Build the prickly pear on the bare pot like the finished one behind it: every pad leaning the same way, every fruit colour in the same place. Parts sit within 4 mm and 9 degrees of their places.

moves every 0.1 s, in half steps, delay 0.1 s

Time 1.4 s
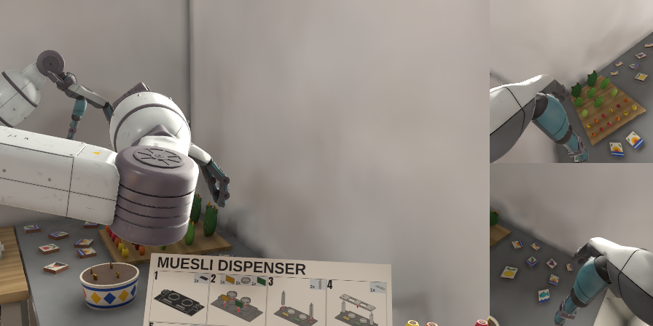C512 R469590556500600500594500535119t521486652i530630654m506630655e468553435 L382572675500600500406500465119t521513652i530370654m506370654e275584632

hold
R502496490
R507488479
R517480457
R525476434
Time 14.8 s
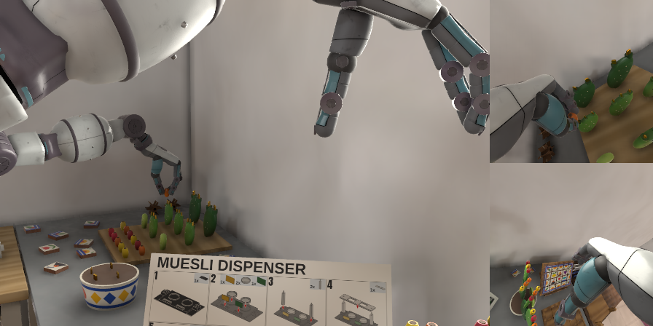C512 R539519387510599497595490472119t521486652i530630654m506630655e421523344 L433625707499600503409500459008t521459653i535430656m509430654e323575626

L501512502t504492498i498507497
L500512500
L500510500
L500510500
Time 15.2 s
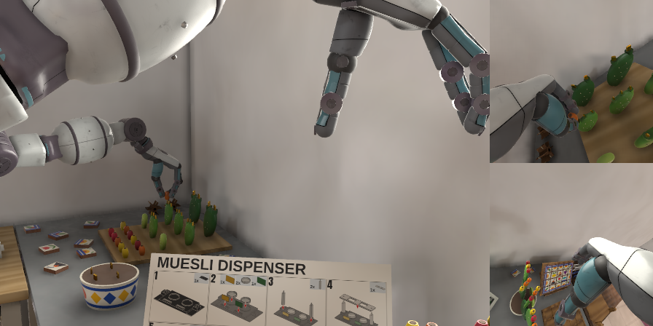C512 R539519387510599497596490472119t521486652i530630654m506630655e421523344 L434628707499600503409500459008t522459653i535430655m509431654e323576625

L500508500
hold
hold
hold
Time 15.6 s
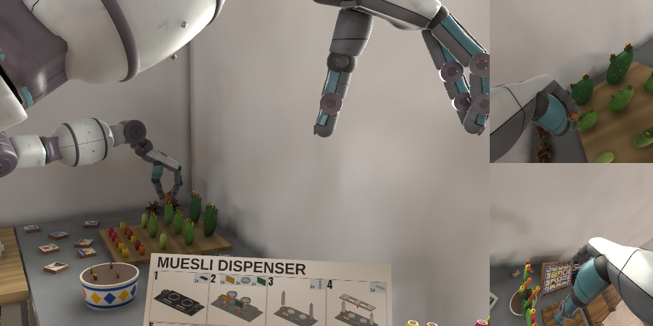C512 R539519387510599497595490472119t521486652i530630654m506630655e421523344 L433629707499600503409500459008t522459653i535430655m509431654e323576625

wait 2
L500508500t501496499i499503499m500501500
L500514500t500501500i500501500m500501500
L500512500i500499500m500499500
hold
Lt500501500i500499500m500498500
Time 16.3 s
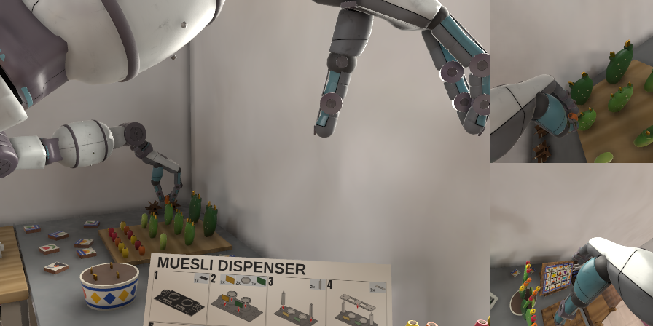C512 R539519387510599497596490472119t521486652i530630654m506630655e421523344 L433631707499600503409500459011t521461654i535429655m509431654e324577625

L500498500i500499500m500498500
L500492500t500505500i500495500m500493500
L500484500t500507500i499489499m500490500
L498472500t500509499i499488499m500488500
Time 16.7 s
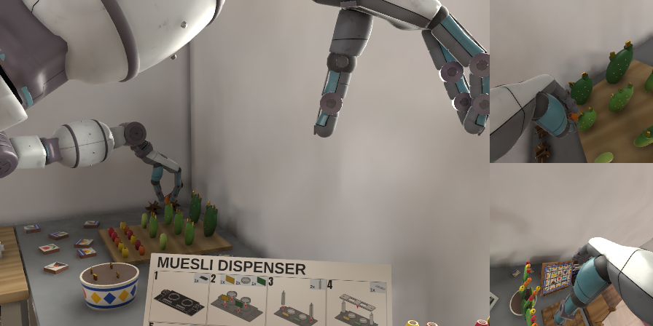C512 R539519387510599497596490472119t521486652i530630654m506630655e421523344 L434630707499600503409500459017t521463654i535425655m509426654e323576625

L497462497500502500500
L488460491500508500500t500502500
L474464481500512500500i500499500
L458478471500520500500
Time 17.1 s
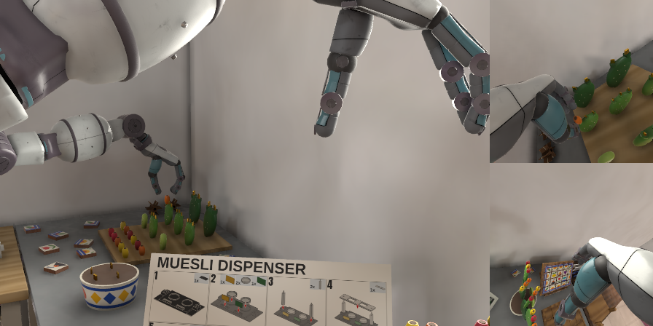C512 R539519387510599497595490472119t521486652i530630654m506630655e421523344 L432622706499600504407500462034t521470653i534415654m509416654e318575627

L448494460498530500500
L438518450496540501500
L432542442496550501500
L429560439496554501500
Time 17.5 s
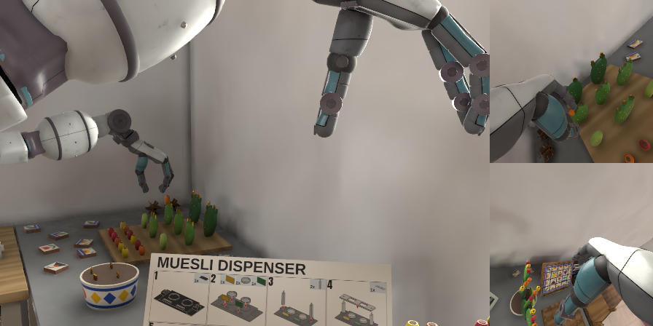C512 R539519387510599497596490472119t521486652i530630654m506630655e421523344 L420623697499600504401500486034t521469653i534415654m509416654e303577627

L429570437496554501500
L438568443496548501500
L451560455496538501500
L471548474496522501500
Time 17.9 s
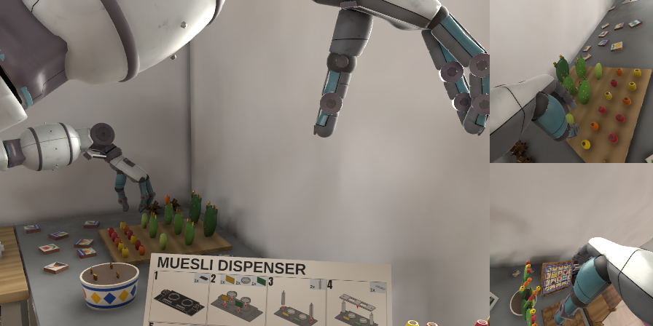C512 R539519387510599497596490472119t521486652i530630654m506630655e421523344 L406636684500600502403499523034t521469653i534415654m509416654e293580624

L487536486498512501500
L495522495
L499512498
hold
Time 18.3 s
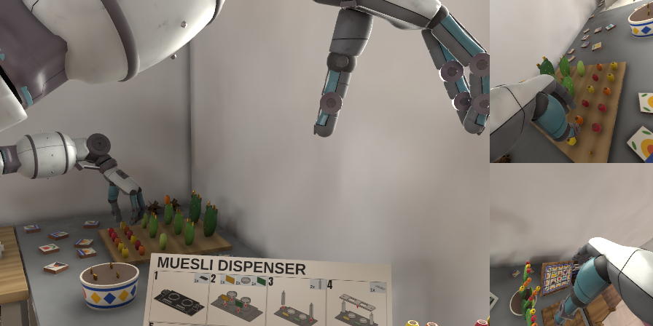C512 R539519387510599497596490472119t521486652i530630654m506630655e421523344 L403643681500600501405499531034t521469653i534415654m509416654e293582623

hold
hold
hold
hold
L499510498498500500500t500495500i500503500m500503500
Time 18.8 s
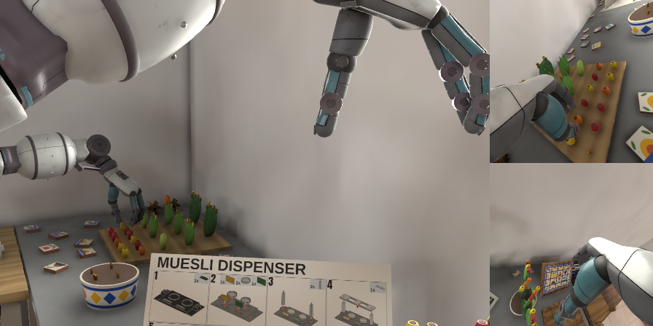C512 R539519387510599497596490472119t521486652i530630654m506630655e421523344 L403643681500600501405499531034t521469653i534415654m509416654e294582623

L499522496t500494500i500505500m500504500
L499528496t500494500m500504500
L500524498t500495500i500505500m500504500
L500518500t500495500i500505500m500504500
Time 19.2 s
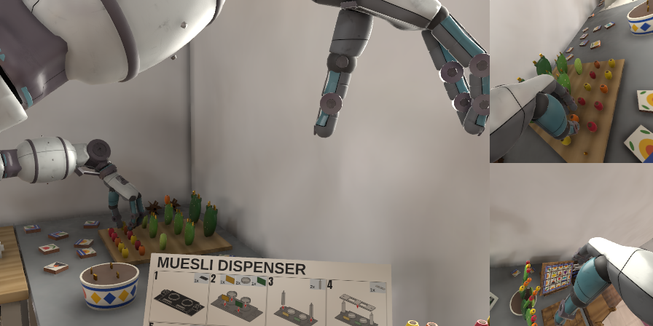C512 R539519387510599497596490472119t521486652i530630654m506630655e421523344 L403648680500600500405500530022t521463653i534420654m509420654e295583621

L500512500t500495500i500505500m500504500
L500506500t500495500i500505500m500505500
Lt500495500i500505500m500505500
L500502500t500500499i500505500m500505500
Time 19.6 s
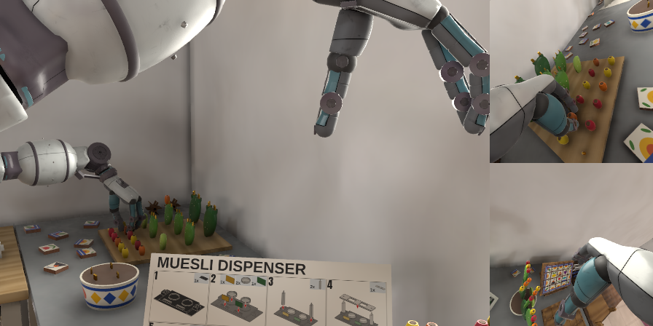C512 R539519387510599497596490472119t521486652i530630654m506630655e421523344 L403650680500600500405500531012t521458654i534426655m509425654e295584621

Li500505500m500500501
Lt500496499i499501500m500501500
Lt501491498i499501499m500502499
L500498500t501492499i499499499m500502499
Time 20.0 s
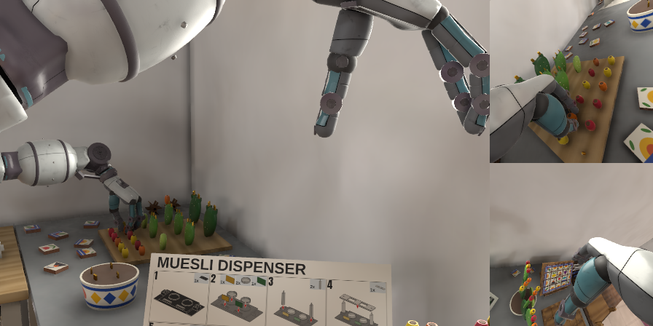C512 R539519387510599497596490472119t521486652i530630654m506630655e421523344 L403650680500600500405500531010t521458653i534428655m509426655e295584621

L500486500t500494499i500501499
L502472500498498500500t500495499
L509456506500496500500t500496499
L520446511500492500500m500503498
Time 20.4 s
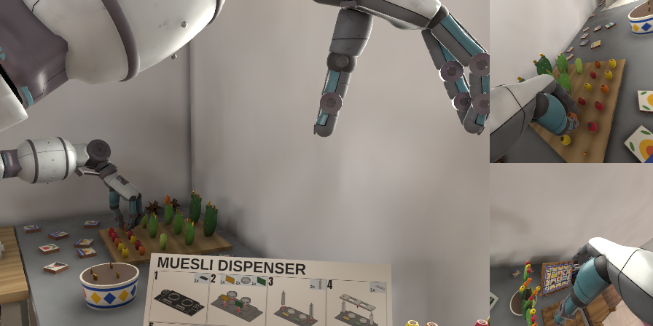C512 R539519387510599497595490472119t521486652i530630654m506630655e421523344 L403645681500600500404500529010t522457653i534427654m509426655e294582622

L537436524500482500500
L555430534502472500500
L571428545502462499500t500495499
L580432551504456499500
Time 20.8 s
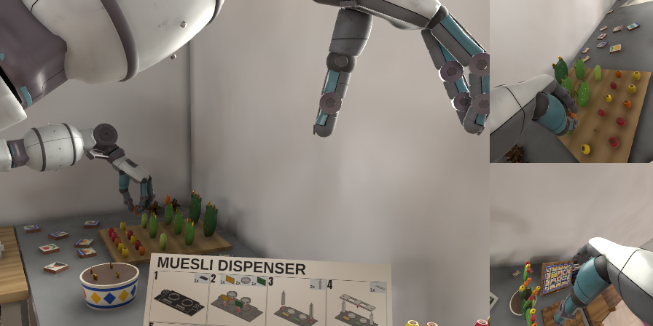C512 R539519387510599497595490472119t521486652i530630654m506630655e421523344 L414630688500600501400500510010t522457653i534427654m509426654e301578626

L582444551504456501500i499503500
L579458548504460501500t500494498i499503499
L566480541504470501500m499504498
L551496533504478499500
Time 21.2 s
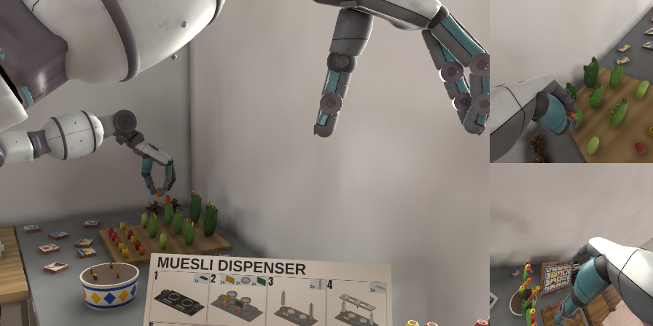C512 R539519387510599497595490472119t521486652i530630654m506630655e421523344 L431621698498600502402499481009t522456653i534428654m509426654e317574628

L532510520502486499500
L516516510
L505514503502498500500
L504508501
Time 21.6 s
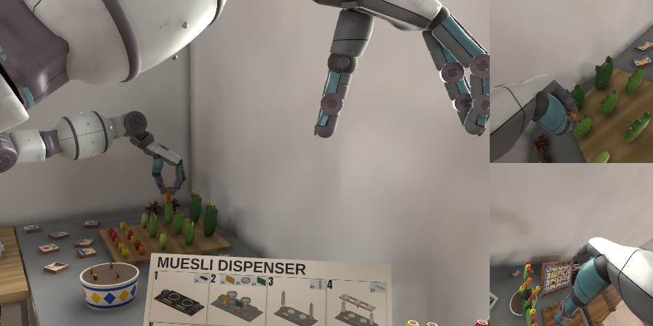C512 R539519387510599497596490472119t521486652i530630654m506630655e421523344 L435623701498600503403499475009t522456653i534428654m508426654e323574627

hold
hold
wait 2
Lt499495499m500503499
hold
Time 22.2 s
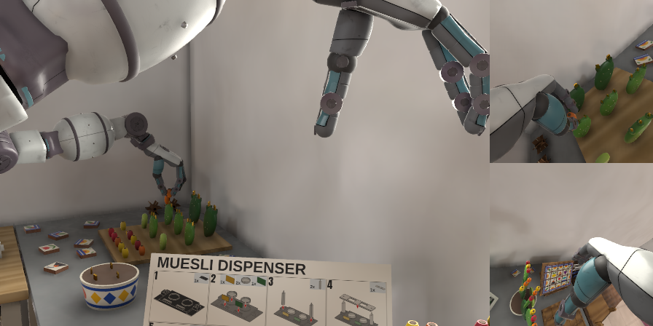C512 R539519387510599497596490472119t521486652i530630654m506630655e421523344 L436623701498600503403499475009t522456653i534428654m508426654e323574627

hold
L499504498502510500500
L497510497504518501500
L498512500502512500500
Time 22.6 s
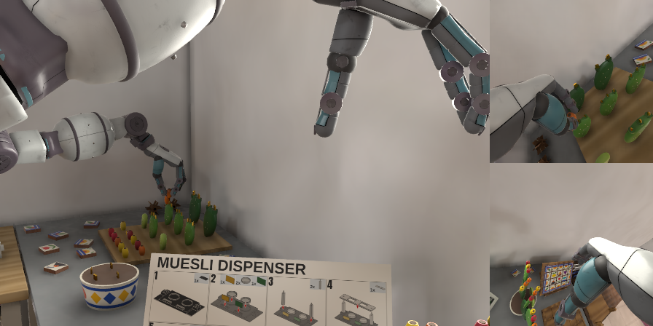C512 R539519387510599497595490472119t521486652i530630654m506630655e421523344 L436624701498600504402499480009t521457653i534428654m509426654e323574627

L500512500
L500510500
L500510500
L500508500
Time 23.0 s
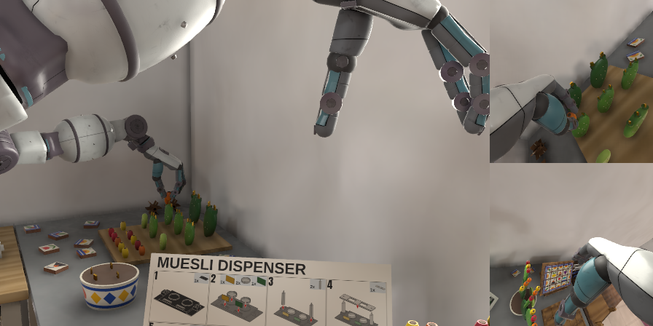C512 R539519387510599497596490472119t521486652i530630654m506630655e421523344 L435627701498600505401499483009t521457653i534428654m509426654e324574627

L500508500
hold
hold
L500500500
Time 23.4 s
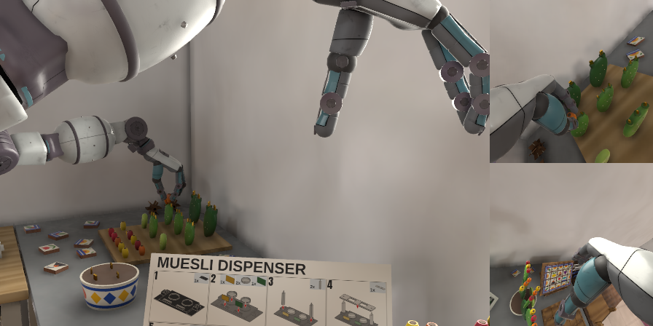C512 R539519387510599497595490472119t521486652i530630654m506630655e421523344 L435628701498600505401499483009t521457653i534428654m509426654e324574626

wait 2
L500508500t499497499i500501500m500502499
L500514500t499500500i500501500m500501500
L500512500t500501500i500499500m500499500
L500502500t500501500m500499500
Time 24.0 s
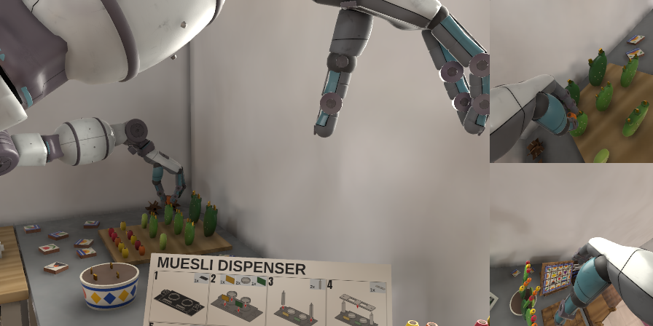C512 R539519387510599497596490472119t521486652i530630654m506630655e421523344 L435630701498600505401499483011t521458654i534428654m509426654e324575626

Lt500501500i500498500m500498500
L500496500t500501500i500498500
L500490500t500505500i500495500m500495500
L500484500t500509500i500491500m500492500
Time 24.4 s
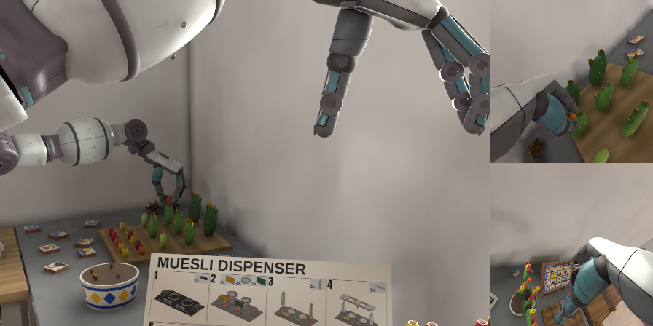C512 R539519387510599497596490472119t521486652i530630654m506630655e421523344 L435629701498600505401499483015t521459654i534425654m509423654e324575626

L498474500t500510500i500491500m500491500
L496464499m500495500
L488460497t500503500i500497500
L477466494500498500500
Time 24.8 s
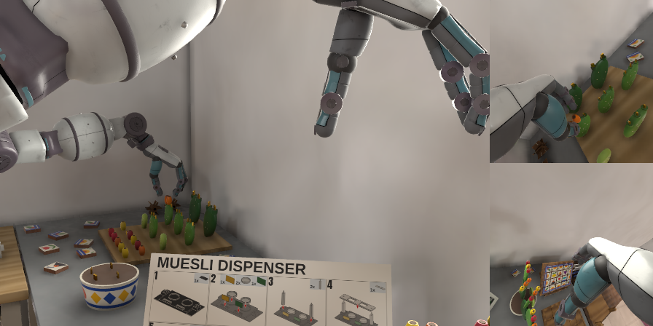C512 R539519387510599497595490472119t521486652i530630654m506630655e421523344 L434622701498600505401499483033t521469654i534416654m509415654e322573628

L457482489498496500500
L440500485498492500500
L422524481498486500500
L411544478498480500500
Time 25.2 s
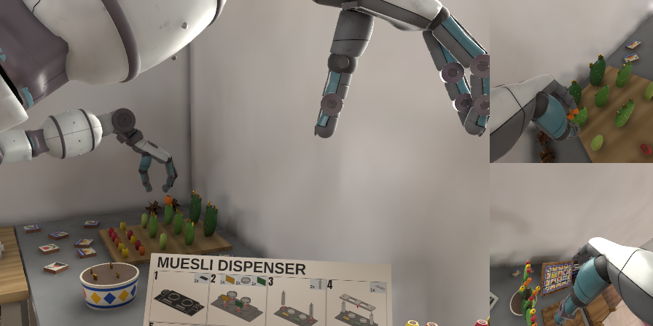C512 R539519387510599497596490472119t521486652i530630654m506630655e421523344 L422621698498600504403499476033t521469654i534416654m509415654e306576627

L407562475496474499500e399540467
L413572476495470497500
L426570484497472497500
L441558489498478500500
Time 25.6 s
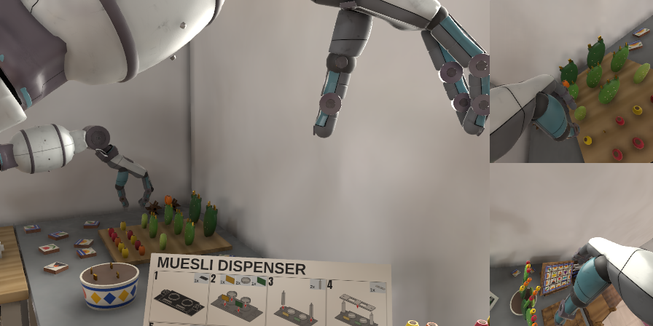C512 R539519387510599497596490472119t521486652i530630654m506630655e421523344 L403635693500600502410501457033t521469654i534416654m509415654e286584620

L462544495498486500500
L480534497
L492520500500498502500
L496510499500498502500
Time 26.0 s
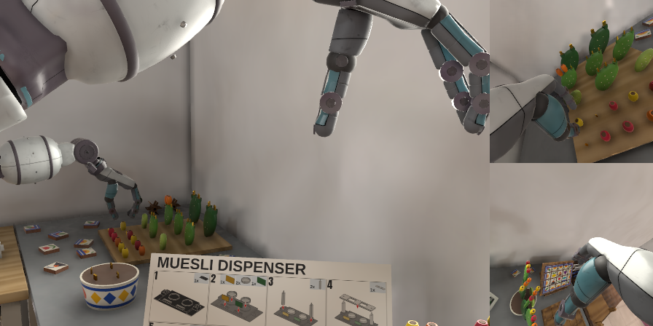C512 R539519387510599497595490472119t521486652i530630654m506630655e421523344 L398642692500600501413500451033t521469654i534416654m509415654e282587616

hold
hold
hold
hold
hold
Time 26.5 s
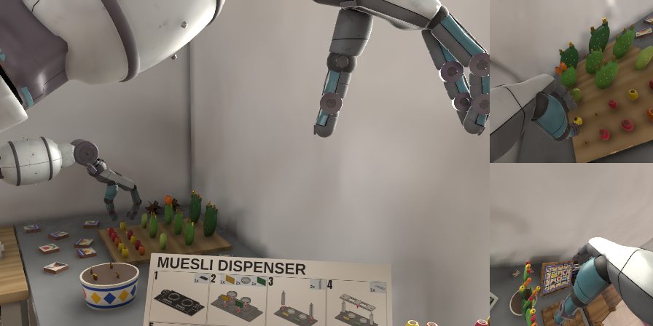C512 R539519387510599497595490472119t521486652i530630654m506630655e421523344 L397643692500600500413500451033t521469654i534416654m509415654e282587616

L500512500t501494500i500503500m500503500
L499522498t501493500i500504500m500505500
L499528498t500493500i500504500
L500524500t500494500i500504500m500505500
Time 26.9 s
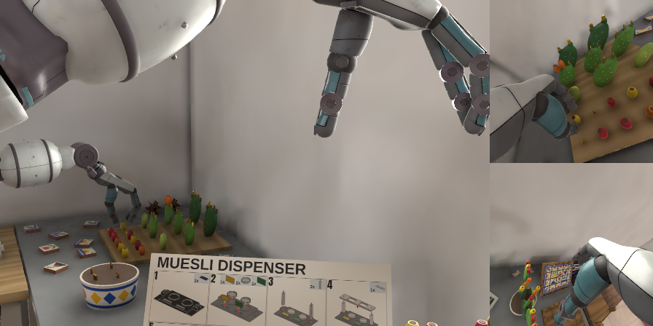C512 R539519387510599497596490472119t521486652i530630654m506630655e421523344 L397647692499600500413500451023t522463654i534419654m509419655e282588615

L502518500t500495500i500504500m500505500
L500512500t500495500i500504500m500505500
L500506500t500495500i500504500m500505500
L500504500t500500499i500504500m500505500
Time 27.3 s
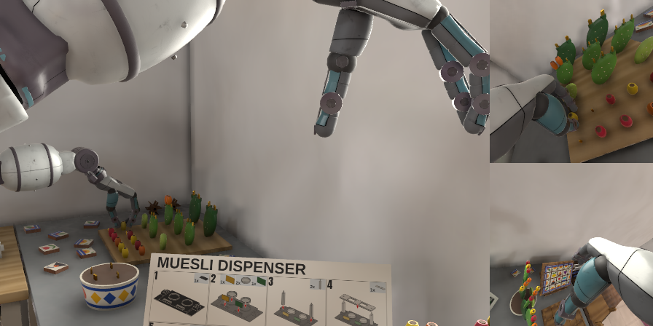C512 R539519387510599497596490472119t521486652i530630654m506630655e421523344 L397649692500600500413500451013t522458654i534424654m509425655e283589614

Li500505500m500505500
Li499500500m500505500
Li500499500m500505500
Lt500497499i500501499m500500499
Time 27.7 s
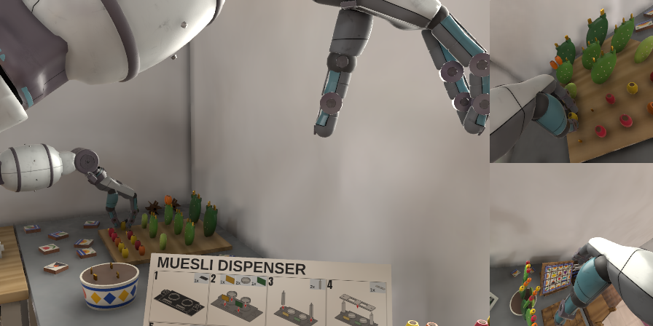C512 R539519387510599497595490472119t521486652i530630654m506630655e421523344 L397650692500600500413500451012t522460653i533425655m509430655e283589614

L500498498t500494499i500503499m500500499
L500484498t500495499m500499499
L502466500500502500500t500497500
L514446501502510500500
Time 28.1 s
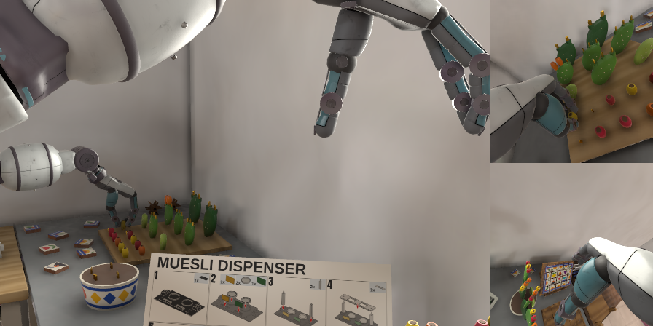C512 R539519387510599497596490472119t521486652i530630654m506630655e421523344 L398646692500600501413500451010t521458653i534426654m509429654e283588615

L531430501501520502500m500501500
L559420502501530502500t501496499
L584418502501536502500i499503500m500502500
L598426504501536502500t501495499m500502499
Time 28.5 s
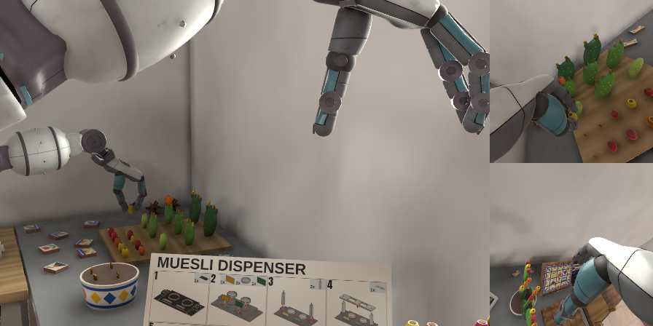C512 R538519387510599497595490472119t521486652i530630654m506630655e421523344 L409630692498600503405499470010t521458653i534426654m509430655e291580624

L601436509501532502500t501495499i499504500
L597450510502528500500t500494499i500505499m500503499
L588464512502526500500m500502499
L570486509502522500500
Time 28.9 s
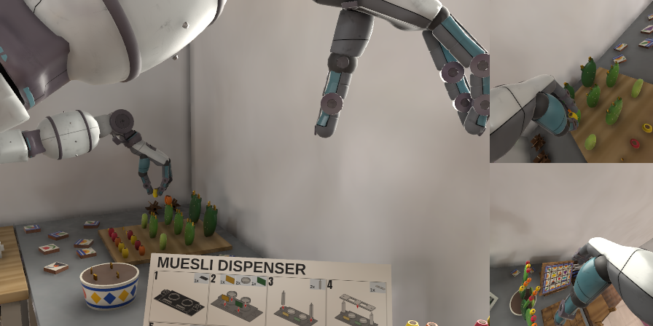C512 R539519387510599497596490472119t521486652i530630654m506630655e421523344 L430619694497600505400498492009t521458653i534427655m509430654e314573629

L554506507500518500500
L532522506500512500500
L516526504
L503522503
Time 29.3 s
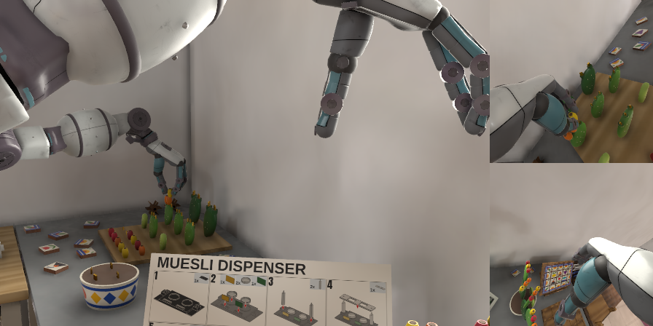C512 R539519387510599497596490472119t521486652i530630654m506630655e421523344 L438623695497600505400497501008t521458653i534427655m509430654e326571628

L500512500
hold
hold
hold
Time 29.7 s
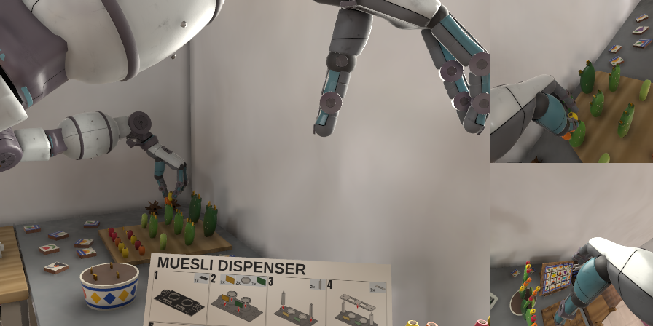C512 R539519387510599497595490472119t521486652i530630654m506630655e421523344 L438624695498600505400498501008t521458653i534427655m509430654e326572628

hold
hold
L499506504498502500500
L500510506496502499500t502494498m500501500
L501512504
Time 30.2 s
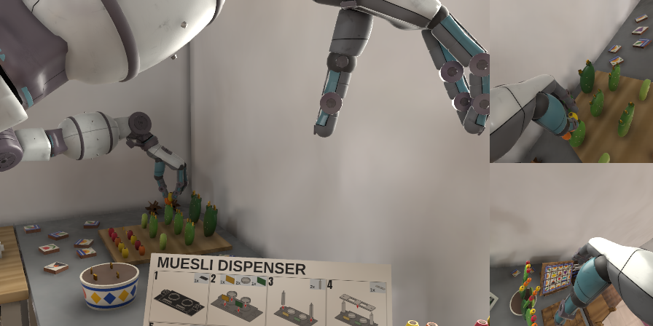C512 R539519387510599497595490472119t521486652i530630654m506630655e421523344 L438625696498600504400498502008t521457653i534427655m509430654e327572628

L500510502
L500510500
L500510500
L500510500
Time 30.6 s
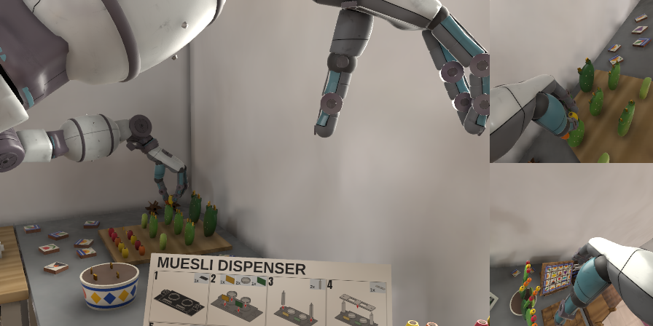C512 R539519387510599497595490472119t521486652i530630654m506630655e421523344 L438628696498600503400498502008t522457653i534427655m509430654e328572627

L500508502
hold
hold
hold
hold
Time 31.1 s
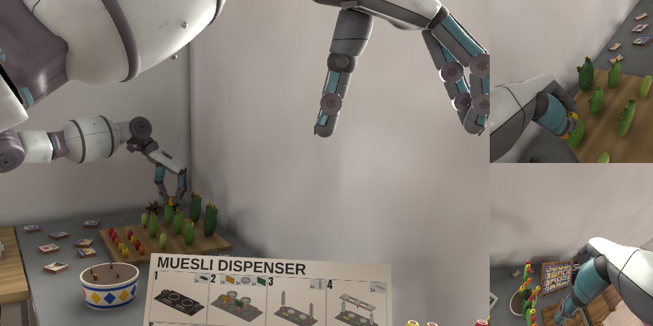C512 R539519387510599497595490472119t521486652i530630654m506630655e421523344 L438629696498600503400498502008t522457653i534427655m509430654e328572627

hold
L500508500t500497499i499502499m500501500
L500514500t500499500i500501500m500501500
L500512500t500501500i500499500m500499500
hold
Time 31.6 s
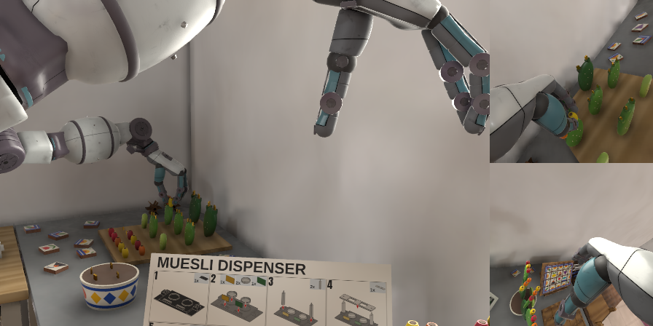C512 R539519387510599497596490472119t521486652i530630654m506630655e421523344 L438631696498600503400498502010t522458653i534426655m509430655e329573627

L500500498t500501500i500499500m500498500
L500498498t500501500i500498500m500498500
L500492500t500505500i500495500m500494500
L500484500t500509500i499492500m500489500
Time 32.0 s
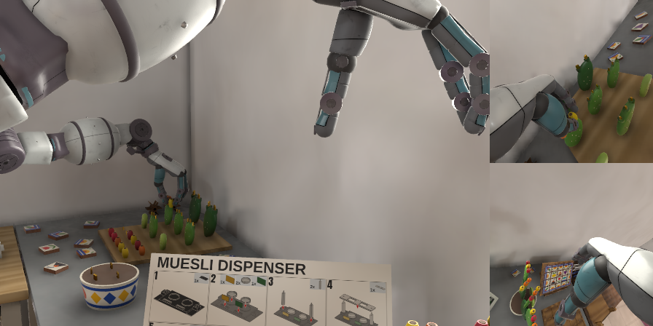C512 R539519387510599497596490472119t521486652i530630654m506630655e421523344 L438630696498600503400498502013t521460653i535425655m509428655e328573627

L498470500500498500500t500510500i499491500m500488500
L497460497500496500500t500506500i499494499
L486452490500490500500t500502500
L476454480500480500500
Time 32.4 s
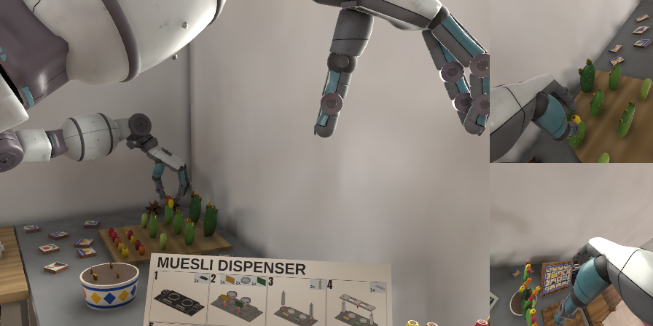C512 R539519387510599497595490472119t521486652i530630654m506630655e421523344 L438623696498600504400498500033t521469653i533416655m509416655e324572628

L464464470498468500500
L456474462498460500500
L451494457498454500500e416532483
L451512457499450498500e422540472
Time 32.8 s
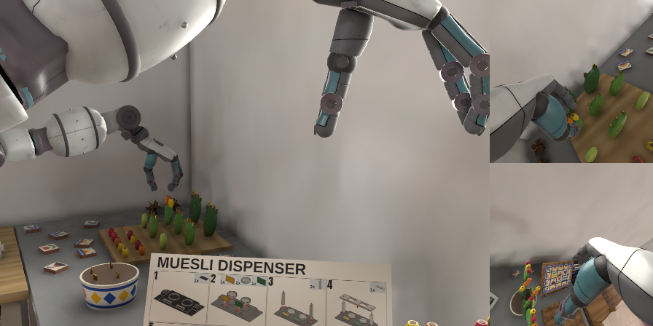C512 R539519387510599497596490472119t521486652i530630654m506630655e421523344 L429616689498600503403498475033t521469653i533415654m509415655e307577627

L451538455499444498500e432550458
L451558455499440498500e445560447
L450574453500438498500e459570434
L450582453500436500500
